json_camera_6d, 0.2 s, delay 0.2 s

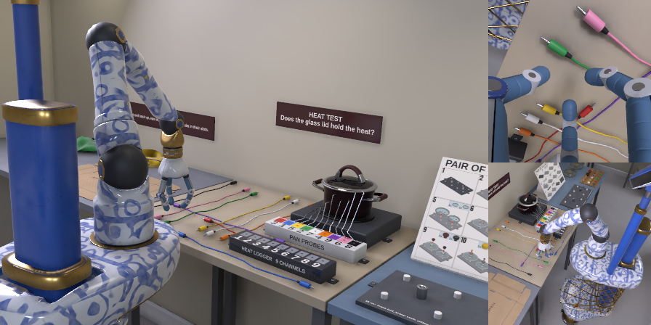R -214 126 1611, -1 97 26, 57 -21 80, 42, tips 0 -33 147, 24 14 146, -24 14 146. Base. Camera 590, 4 -97 -24
{"arm": {"position": [-0.214, 0.126, 1.611], "rotation": [-0.822, -0.151, 0.549, 0.570, -0.206, 0.796], "gripper": 0.042, "thumb": [0.000, -0.033, 0.147], "index": [0.024, 0.014, 0.146], "middle": [-0.024, 0.014, 0.146]}, "base": [0.000, 0.000, 0.000]}

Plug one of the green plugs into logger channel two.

{"arm": {"position": [-0.220, 0.143, 1.621], "rotation": [-0.749, -0.185, 0.636, 0.662, -0.188, 0.725], "gripper": 0.044, "thumb": [0.000, -0.029, 0.146], "index": [0.026, 0.016, 0.147], "middle": [-0.026, 0.015, 0.147]}, "base": [0.000, 0.000, 0.000]}
